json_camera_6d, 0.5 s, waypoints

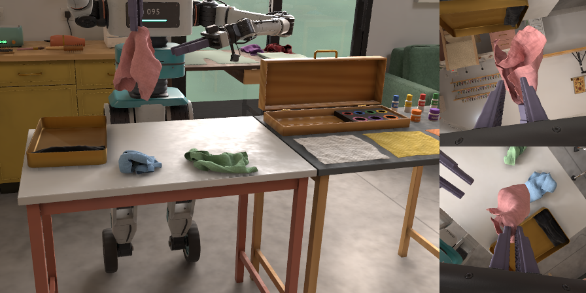R -262 -376 1589, -3 94 35, -56 27 -78, 9. L -144 -317 1681, -89 35 -29, 39 28 -88, 28. Base. Camera 618, 3 -94 -35
{"right": {"position": [-0.262, -0.376, 1.589], "rotation": [0.829, 0.215, -0.516, -0.559, 0.273, -0.783], "gripper": 0.009}, "left": {"position": [-0.144, -0.317, 1.681], "rotation": [0.223, 0.896, 0.385, 0.391, 0.279, -0.877], "gripper": 0.028}, "base": [0.000, 0.000, 0.000]}

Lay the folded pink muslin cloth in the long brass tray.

{"right": {"position": [-0.262, -0.376, 1.589], "rotation": [0.829, 0.214, -0.516, -0.558, 0.273, -0.783], "gripper": 0.006}, "left": {"position": [-0.148, -0.319, 1.681], "rotation": [0.191, 0.881, 0.433, 0.414, 0.328, -0.849], "gripper": 0.028}, "base": [0.000, 0.000, 0.000]}
